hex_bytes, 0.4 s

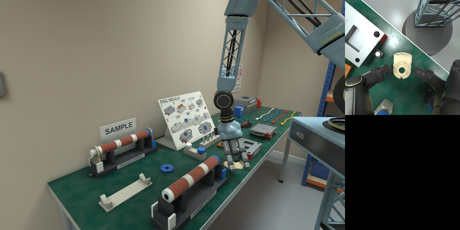R 286 429 779, 25 97 -1, -10 1 -99, 56, tips 0 -42 170, 30 124 158, 0 37 169, -30 122 159. Base. Camera 482, 0 28 96, 100 0 0

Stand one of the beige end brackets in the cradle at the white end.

8017F98128008008009B08007C37D980083E7CB80087781C8008307E2800800800
